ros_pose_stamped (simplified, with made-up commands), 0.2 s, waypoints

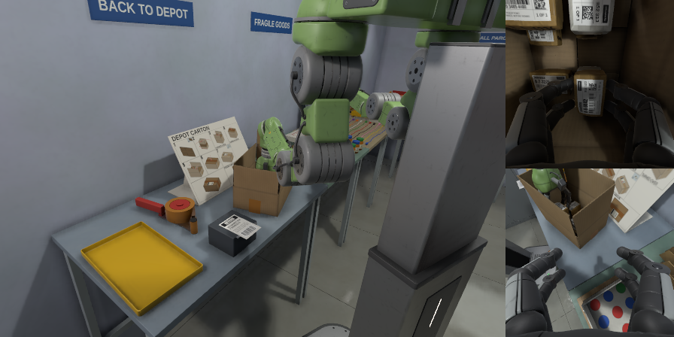R 581 -260 225, 6 71 -70, 100 -9 0, 80, tips 19 -48 147, 18 48 147, -18 48 147, -18 -48 146. L 472 59 70, 0 0 -100, -76 -65 0, 46, tips 18 31 146, 18 -31 146, -18 -31 146, -18 31 146. Base. Camera -355 609 614, 79 -46 -41, -49 -87 3
right_pose: {position: {x: 0.5805, y: -0.2602, z: 0.2247}, orientation: {x: -0.680, y: -0.624, z: -0.284, w: 0.260}}
right_gripper: {position: 0.0803}
right_thumb: {thumb_x: 0.0189, thumb_y: -0.0480, thumb_z: 0.1466}
right_index: {index_x: 0.0184, index_y: 0.0483, index_z: 0.1469}
right_middle: {middle_x: -0.0184, middle_y: 0.0483, middle_z: 0.1468}
right_ring: {ring_x: -0.0184, ring_y: -0.0483, ring_z: 0.1463}
left_pose: {position: {x: 0.4717, y: 0.0587, z: 0.0698}, orientation: {x: -0.908, y: 0.419, z: -0.001, w: 0.002}}
left_gripper: {position: 0.0457}
left_thumb: {thumb_x: 0.0184, thumb_y: 0.0305, thumb_z: 0.1463}
left_index: {index_x: 0.0184, index_y: -0.0312, index_z: 0.1464}
left_middle: {middle_x: -0.0184, middle_y: -0.0311, middle_z: 0.1463}
left_ring: {ring_x: -0.0184, ring_y: 0.0306, ring_z: 0.1463}
base: {forward: 0.0000, left: 0.0000, turn_left: 0.000}

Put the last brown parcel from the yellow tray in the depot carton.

right_pose: {position: {x: 0.5799, y: -0.2595, z: 0.2252}, orientation: {x: -0.680, y: -0.624, z: -0.284, w: 0.260}}
right_gripper: {position: 0.0800}
right_thumb: {thumb_x: 0.0182, thumb_y: -0.0478, thumb_z: 0.1468}
right_index: {index_x: 0.0184, index_y: 0.0481, index_z: 0.1461}
right_middle: {middle_x: -0.0184, middle_y: 0.0480, middle_z: 0.1469}
right_ring: {ring_x: -0.0184, ring_y: -0.0481, ring_z: 0.1469}
left_pose: {position: {x: 0.4746, y: 0.0618, z: 0.1066}, orientation: {x: -0.905, y: 0.425, z: 0.001, w: -0.001}}
left_gripper: {position: 0.0558}
left_thumb: {thumb_x: 0.0184, thumb_y: 0.0357, thumb_z: 0.1463}
left_index: {index_x: 0.0184, index_y: -0.0360, index_z: 0.1464}
left_middle: {middle_x: -0.0184, middle_y: -0.0359, middle_z: 0.1463}
left_ring: {ring_x: -0.0184, ring_y: 0.0357, ring_z: 0.1463}
base: {forward: 0.0001, left: 0.0000, turn_left: 0.000}
